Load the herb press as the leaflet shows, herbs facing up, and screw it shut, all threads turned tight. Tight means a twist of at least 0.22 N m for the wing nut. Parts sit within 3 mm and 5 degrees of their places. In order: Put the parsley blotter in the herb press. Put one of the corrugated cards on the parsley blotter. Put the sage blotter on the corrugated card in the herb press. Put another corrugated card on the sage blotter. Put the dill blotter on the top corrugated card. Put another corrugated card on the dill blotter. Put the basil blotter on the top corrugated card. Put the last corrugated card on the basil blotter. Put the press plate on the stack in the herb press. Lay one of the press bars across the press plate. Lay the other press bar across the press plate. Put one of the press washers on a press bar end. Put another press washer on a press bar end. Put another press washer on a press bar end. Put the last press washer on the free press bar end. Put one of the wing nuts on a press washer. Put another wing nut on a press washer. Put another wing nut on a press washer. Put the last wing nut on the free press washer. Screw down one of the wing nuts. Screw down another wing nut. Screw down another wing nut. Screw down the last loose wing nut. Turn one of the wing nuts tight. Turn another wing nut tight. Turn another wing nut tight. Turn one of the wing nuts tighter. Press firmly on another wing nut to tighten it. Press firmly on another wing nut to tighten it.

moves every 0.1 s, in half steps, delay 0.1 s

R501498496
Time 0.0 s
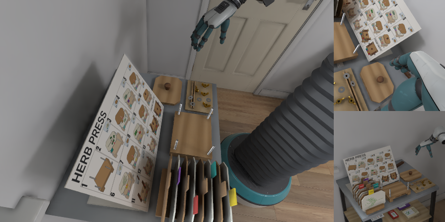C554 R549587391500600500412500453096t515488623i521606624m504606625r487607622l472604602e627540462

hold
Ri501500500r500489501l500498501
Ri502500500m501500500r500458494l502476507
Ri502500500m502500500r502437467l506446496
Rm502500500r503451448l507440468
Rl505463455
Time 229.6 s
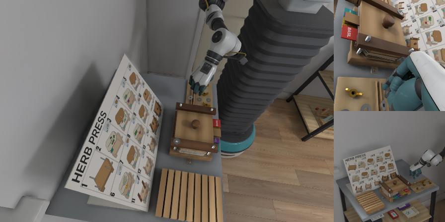C554 R548634371500600499439499420000t521544580i517546624m506544574r490540566l478539560e565581472

R515532528
R508516511
R504508502
hold
R501498498
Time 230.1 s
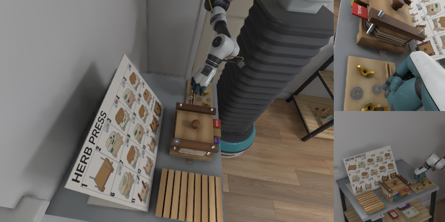C554 R552642378500600500439500421000t521544580i517546624m506544574r490540566l478539560e572583478

hold
hold
hold
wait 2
R503498495
R501498494
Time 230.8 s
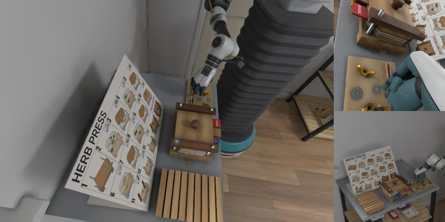C554 R552642378500600500439500421000t521544580i517546624m506544574r490540566l478539560e571582478

hold
hold
hold
R504510500
R507520499501500498500
R505526498
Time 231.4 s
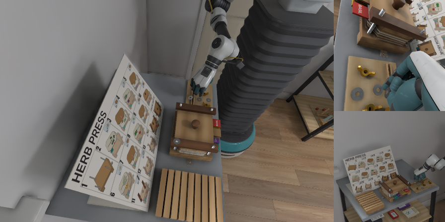C554 R552644378500600500439500421000t521544580i517546624m506544574r490540566l478539560e572583477

R503522499
R501518498
R501510498
hold
hold
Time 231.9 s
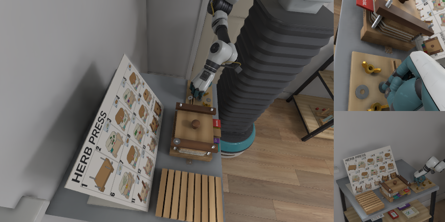C554 R552648378501600500439500421000t521544580i518546624m506544574r490540566l478539560e576585476

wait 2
Ri500503501
hold
R502500496
R501500494i499504501
R501500489
R500500487
R500500484i499505502
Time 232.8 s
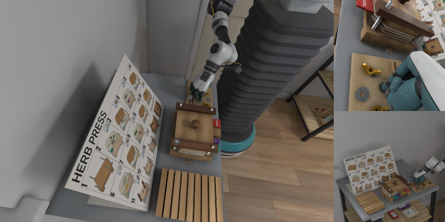C554 R552648377501600500439500421000t521544580i518546624m506544574r490540566l478539560e576586475

R499500481
R500500482i499506502
R500500484i499505501
R500498487
R501498489i499502501
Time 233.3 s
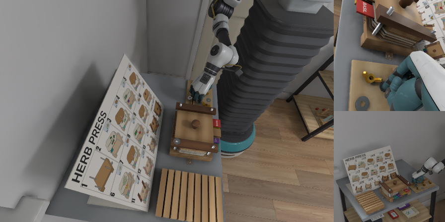C554 R551648373501600500439500421000t521544580i517549624m506544574r490540566l478539560e577588472

Ri499503501
Ri499502501
R501500498i499500500
Ri500499500
Ri500501500
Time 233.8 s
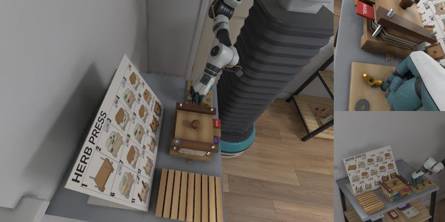C554 R551648372501600500439500421000t521544580i517549625m506544574r490540566l478539560e577588470

Ri500501500
R501494498
R503488499i499504501
R503478499i499503501
R503466499i500502501
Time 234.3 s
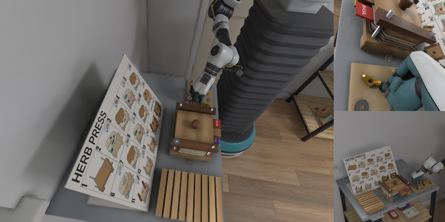C554 R551647372501600500439501421000t521544580i517547624m506544574r490540566l478539560e577588471

R501460498
R501464498i500499500
R503476499i500499500
R504486497
hold
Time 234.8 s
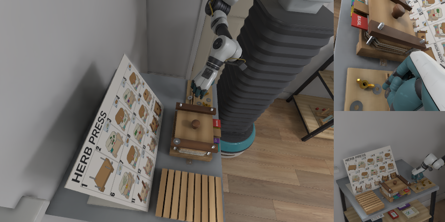C554 R551640372501600500439500421000t521544580i517547624m506544574r490540566l478539560e572585472

hold
R501498498
Ri500501500
Rt500500508i499509503
Rt498492529i497528504
Rt495468542i497545502
Rt495450533i499546497l501500500
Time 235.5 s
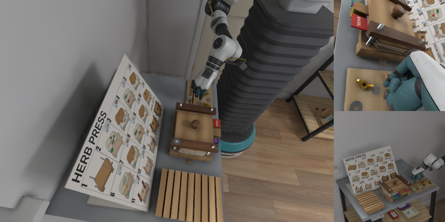C554 R551640372501600500439500421000t521543592i516559627m506544574r490540566l478539560e572585472

Rt497456513
Rt499473499l501500500
Rt499489498i500504499
Rt499495499
hold
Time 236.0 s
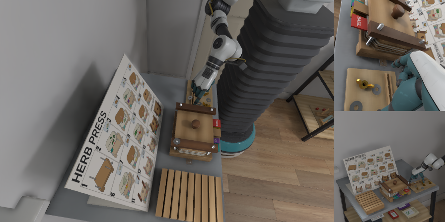C554 R551640372501600500439500421070t515489623i515605624m506544574r490540566l478539560e572585472

R503498499500498500500t500510501i500495501
R501498498500492500500t500511501i500488501
R501496498500482500500t500513501i500488501
R501496498499468502500t500510496i500492498
R501496498499454502500t500511490i500491489
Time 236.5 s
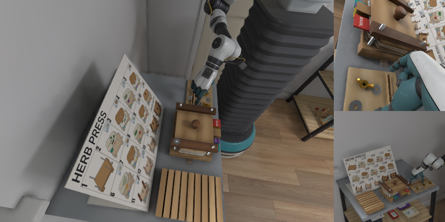C554 R551639372501600500444500417054t515499624i515592626m506544574r490540566l479539560e570584472

R501496498500444500500t501512483i501488482
R501496498500442500500t501510486i501490485
R502498496500446500500t501512492i501490493
R504502497500452500500t500508498i500496499
R504504497500466500500t500503499i501497499m500500499r500500499l500500499
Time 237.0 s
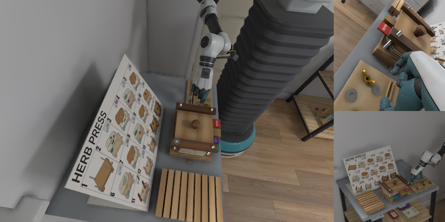C554 R551639372500600500486500401027t516518607i516576608m506544574r490540566l479539560e555572474

R503504499499480502500t500501500i501495500m501500500r500501500l501500500
R501502498500490500500m501500500r500500501
Rt500501500i500497500m500500501r500500501
Rt500500499m499500500
R503498499t500502499i500497499m500500499r500500499l500500499
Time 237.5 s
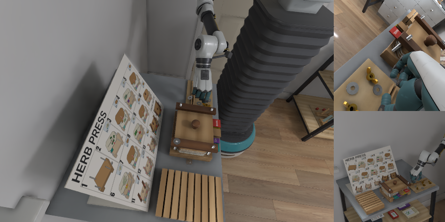C554 R551640372500600500504500400019t517523607i517569608m507544574r490540566l479539560e551569472

Rt501502500i500499500m500499500r500500499l499500500
Rt500502500i500498500m500500499
Rt500501500i500501500m500500501r500500501
Rl501500500
hold
R502504496i500501500
R500516496
R500528496
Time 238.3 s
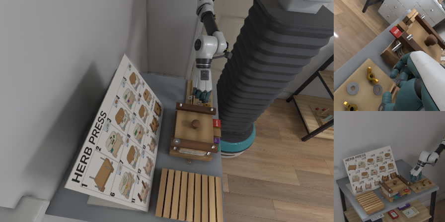C554 R551641372500600500504500400016t517525606i517568607m506543575r490540566l479539560e552569472

R502536496
R503538499
R503536499
R501528498
R502518496
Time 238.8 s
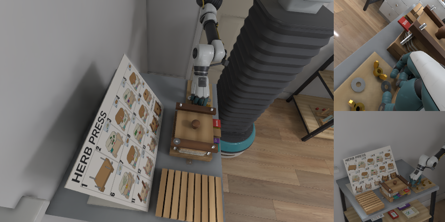C554 R551651371500600500504500400016t517525606i517569607m506543575r490540566l479539560e559577471

R501508498
R503502499
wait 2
Rt501505500i500496500
hold
Ri500496500
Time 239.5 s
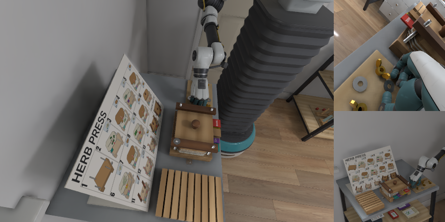C554 R551653371500600500504500400015t517526606i517568607m506543575r490540566l479539560e561579470

Ri500496501
Rt500501500i500496501
Ri500498500
Rt499500499m500500499r500500499
Rt500503498i501497498m500500497r500500497l500500498
